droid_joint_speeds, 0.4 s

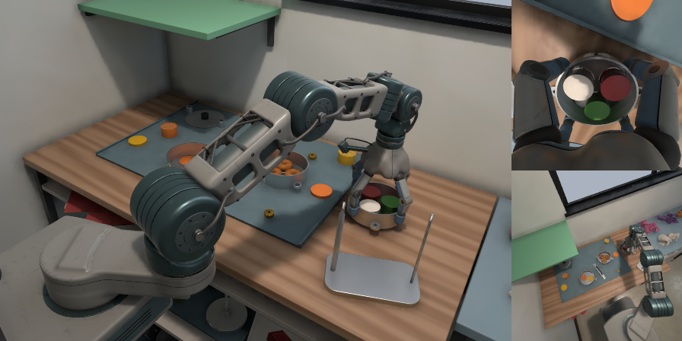R joints 61 -42 57 53 0 71 6, 634 -312 42, 0 0 -100, 91 -42 0, 125, tips 0 -71 158, 71 0 158, 0 72 158, -72 0 158. Torso joints 584. Base. Camera -223 -524 667, 70 46 -55, 56 -83 2

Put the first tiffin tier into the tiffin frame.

[0.33, -0.29, -0.39, 0.12, 0.01, 0.27, -0.89, 0.32, 0.000, 0.000, 0.000, 0.000, 0.000, 0.000, 0.000, 0.000, 0.000, 0.000, 0.000, 0.000, -0.001, 0.000, 0.000, 0.000]
